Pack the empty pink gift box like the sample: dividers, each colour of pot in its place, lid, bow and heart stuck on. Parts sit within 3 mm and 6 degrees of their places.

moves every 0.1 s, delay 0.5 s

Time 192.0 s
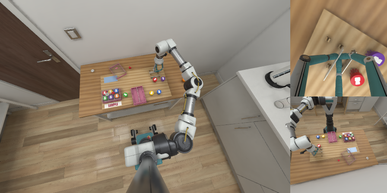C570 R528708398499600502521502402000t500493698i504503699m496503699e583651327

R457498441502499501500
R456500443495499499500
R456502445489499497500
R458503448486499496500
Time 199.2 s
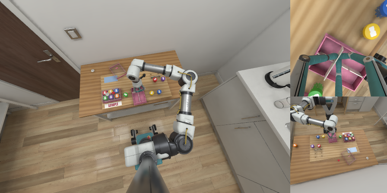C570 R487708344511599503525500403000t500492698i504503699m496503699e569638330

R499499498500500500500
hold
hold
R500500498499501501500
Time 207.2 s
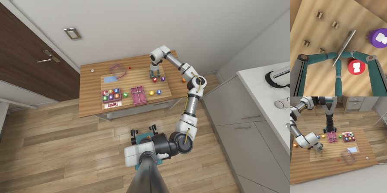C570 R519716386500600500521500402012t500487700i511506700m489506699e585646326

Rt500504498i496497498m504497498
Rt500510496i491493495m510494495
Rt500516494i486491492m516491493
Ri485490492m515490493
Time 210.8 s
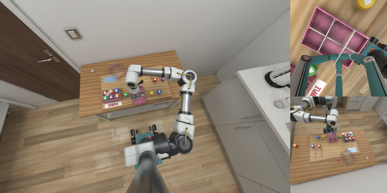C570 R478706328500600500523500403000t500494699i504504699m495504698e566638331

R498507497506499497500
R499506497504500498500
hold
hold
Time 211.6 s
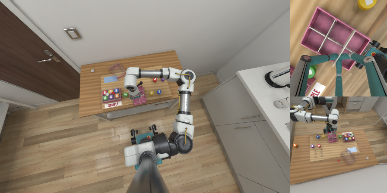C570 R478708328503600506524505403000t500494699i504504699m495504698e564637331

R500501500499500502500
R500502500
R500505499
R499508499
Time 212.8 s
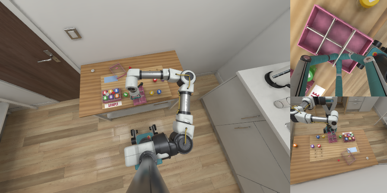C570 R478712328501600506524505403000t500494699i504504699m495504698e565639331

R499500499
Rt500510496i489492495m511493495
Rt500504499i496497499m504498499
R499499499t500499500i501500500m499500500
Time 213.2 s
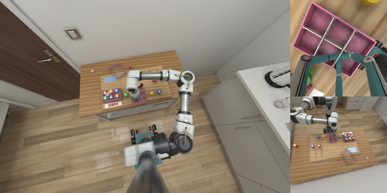C570 R478716328501600506524506403000t500494699i504504699m495504698e565641332

Rt500499500i501501500m499500500
Rt500498500i501501500m498501500
Rt500498500i502501500m498501500
R500499499t500497500i503501500m497501500
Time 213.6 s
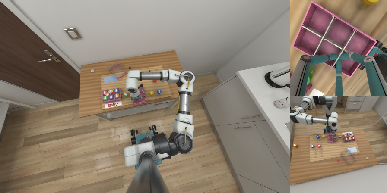C570 R478716328501600506524506403000t500494699i504504699m495504698e565641332

hold
Ri503501500
R499498499t500498500i504501500m497501501
R499493499t500492500i508504500m492504501
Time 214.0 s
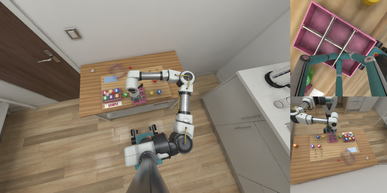C570 R478716328501600506524505403003t500491699i506505699m494505699e565641332

R500486499t500487500i513507500m488506500
R503478501501500501500t500483500i519510500m483509500
R508473504502500501500t500487500i520510500m483509500
R520474512505500502500i521509501m481508501e529487492
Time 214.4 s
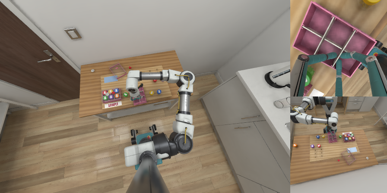C570 R478716328501600506524506403009t500488699i508506699m491506699e565641332

R533479520507500503500i523507502m478506502e545488487
R546485528510500505500i525506503m476506503e560494481
R554490533511500505500i527506503m473506503
R558492535512500505500i529506504m471506504
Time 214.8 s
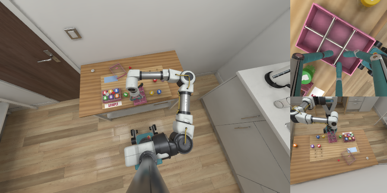C570 R478713328501600506524506403030t500475699i516512698m484512698e566640331

R559494536511500504500i531506504m469506504
R559494537510500502500i533506504m466506504
R559494537508500500500i535506504m464507504
R558494538507500498500i537506504m462507504
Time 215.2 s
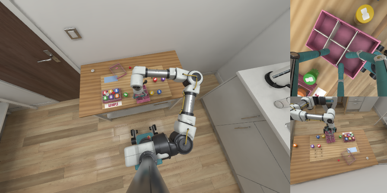C570 R487706333498599512524512404039t500468699i517517696m485516696e577636328

R557494538506501497500i539506504m459507504e541505470
R556494537505501497500i541506504m457507504
R553494535505501496500i544506503m455507503
R547495531504501496500i546506503m453507503
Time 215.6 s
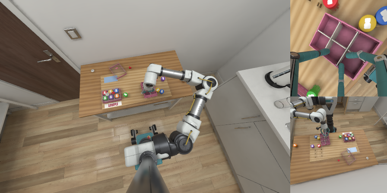C570 R504704346492597524523525406040t500468699i517518697m485517696e597638319

R540495526503501496500i548506503m451507503
R530496519i551506502m448507502
R521496514502500498500i553506502m447507502
R512497507i555506501m445507501
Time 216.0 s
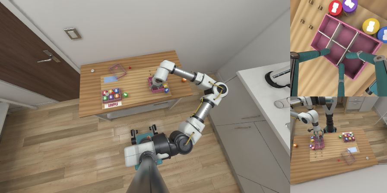C570 R522702358494595530523531408041t500468699i516518697m484518697e610640310

Ri556506501m444506501
Ri557505501m443506501
Ri558505500m443505500
Ri558504500m442504500
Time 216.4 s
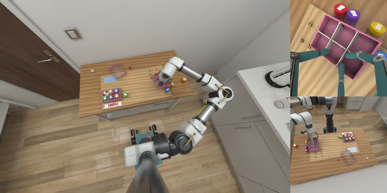C570 R536701368498594533523533408041t500468699i516518698m484518698e616641304

Ri559503500m441503500
Ri559502500m441502500
Ri560501500m440501500
Ri561501500m439501500
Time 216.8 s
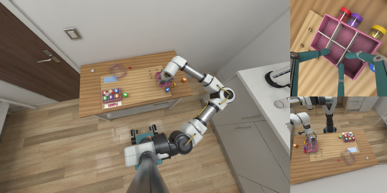C570 R539701370498594534524534409040t500468699i516518698m484518698e618642303

R498498499i562500500m438500500
Ri563499499m438500499
Ri563499499m437500499
Rm437500499
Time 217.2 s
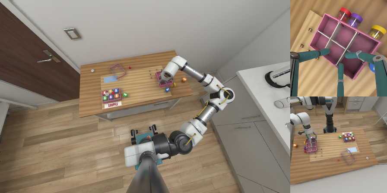C570 R539701370498594534524534409039t500468699i516516697m484516697e618642303

hold
hold
hold
hold
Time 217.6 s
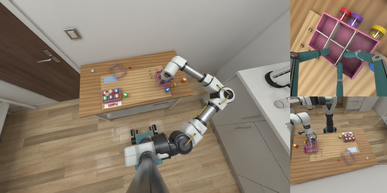C570 R539701370498594534524534409036t500468699i516514697m484513697e617642303

hold
hold
hold
hold
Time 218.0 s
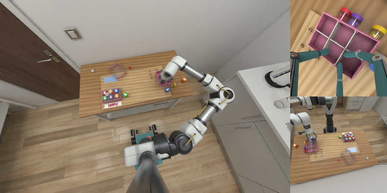C570 R539701370498594534524534409036t500468699i516514697m484513697e617642303

hold
hold
hold
hold
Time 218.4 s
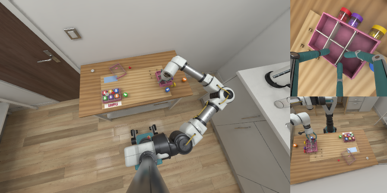C570 R539701370498594534524534409036t500468699i516514697m484513697e617642303

hold
hold
hold
hold
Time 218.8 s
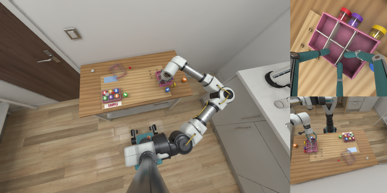C570 R539701370498594534524534409036t500468699i516514697m484513697e617642303

hold
hold
hold
hold
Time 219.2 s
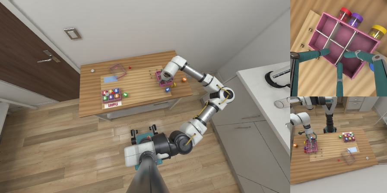C570 R539701370498594534524534409036t500468699i516514697m484513697e617642303

hold
hold
hold
hold
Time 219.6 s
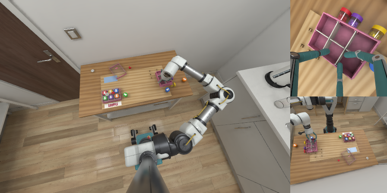C570 R539701370498594534524534409036t500468699i516514697m484513697e617642303

hold
hold
hold
hold
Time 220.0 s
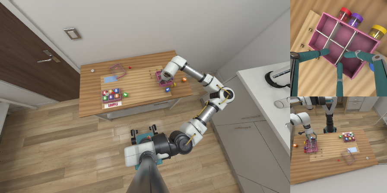C570 R539701370498594534524534409036t500468699i516514697m484513697e617642303

hold
hold
hold
hold
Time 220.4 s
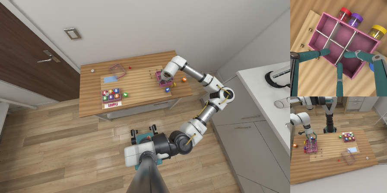C570 R539701370498594534524534409036t500468699i516514697m484513697e617642303

hold
hold
hold
hold
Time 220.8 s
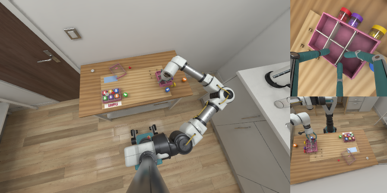C570 R539701370498594534524534409036t500468699i516514697m484513697e617642303

hold
hold
hold
hold
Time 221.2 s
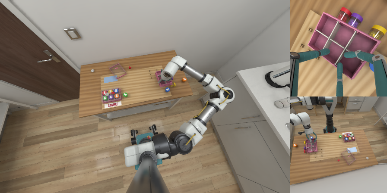C570 R539701370498594534524534409036t500468699i516514697m484513697e617642303

hold
hold
hold
hold
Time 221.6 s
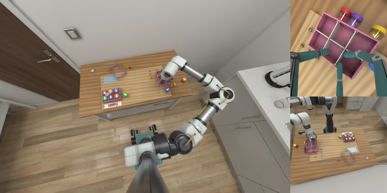C570 R539701370498594534524534409036t500468699i516514697m484513697e617642303

hold
hold
hold
hold
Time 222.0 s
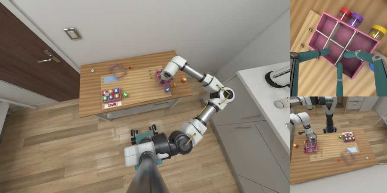C570 R539701370498594534524534409036t500468699i516514697m484513697e617642303

hold
hold
hold
hold
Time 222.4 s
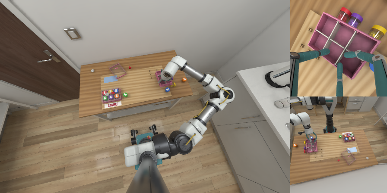C570 R539701370498594534524534409036t500468699i516514697m484513697e617642303

hold
hold
hold
hold
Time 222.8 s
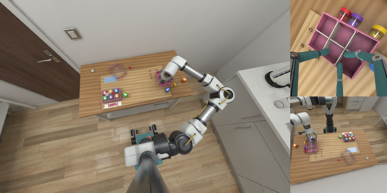C570 R539701370498594534524534409036t500468699i516514697m484513697e617642303

hold
hold
hold
hold
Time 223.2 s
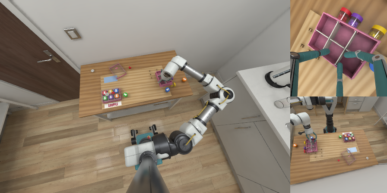C570 R539701370498594534524534409036t500468699i516514697m484513697e617642303

hold
hold
hold
hold
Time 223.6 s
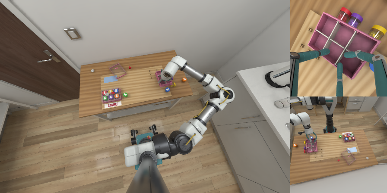C570 R539701370498594534524534409036t500468699i516514697m484513697e617642303

hold
hold
hold
hold
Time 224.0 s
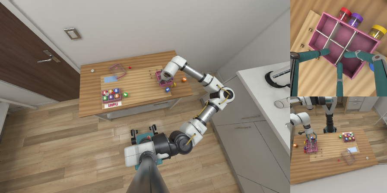C570 R539701370498594534524534409036t500468699i516514697m484513697e617642303

hold
hold
hold
hold
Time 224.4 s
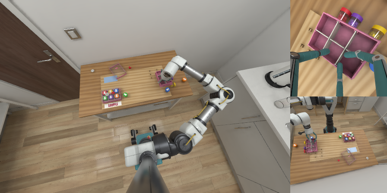C570 R539701370498594534524534409036t500468699i516514697m484513697e617642303

hold
hold
hold
hold
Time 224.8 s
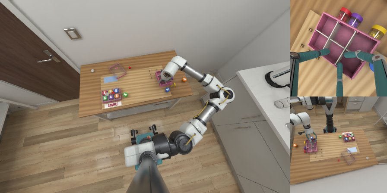C570 R539701370498594534524534409036t500468699i516514697m484513697e617642303

hold
hold
hold
hold
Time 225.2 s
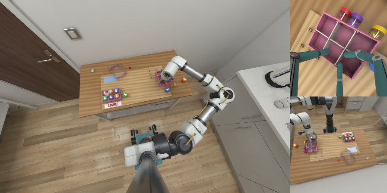C570 R539701370498594534524534409036t500468699i516514697m484513697e617642303

hold
hold
hold
hold
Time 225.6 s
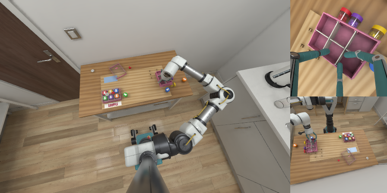C570 R539701370498594534524534409036t500468699i516514697m484513697e617642303

hold
hold
hold
R493498496
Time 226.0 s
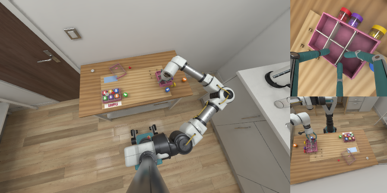C570 R539701370498594534524534409036t500468699i516514697m484513697e617642303

R486497494
R476497491
R468497489e483493515
R462498487
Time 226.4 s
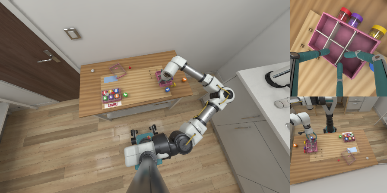C570 R539701370498594534524534409036t500468699i516514697m484513697e617642303

R459498485
R459498484
R460498482
R461499480
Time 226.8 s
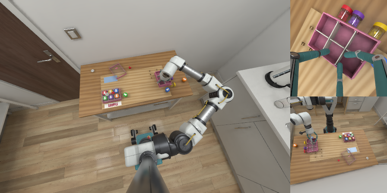C570 R535701369498594534524534409036t500468699i516514697m484513697e616641305

R461500479
R462501477500499500500
R463502476e475496515
R464502475e474493514
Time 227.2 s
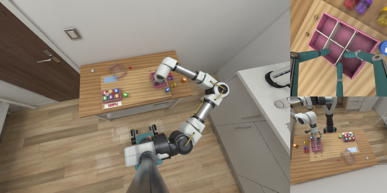C570 R524700365499594534524534409036t500468699i516514697m484513697e608639311

R465503474500499501500
R465503473
R465503472500498501500
R466503472
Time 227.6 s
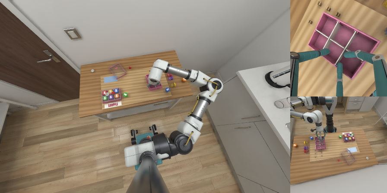C570 R512701359498594534524534409036t500468699i516514697m484513697e600637317

R466504471
R467504471500499500500
R467504472500499500500
R467504472
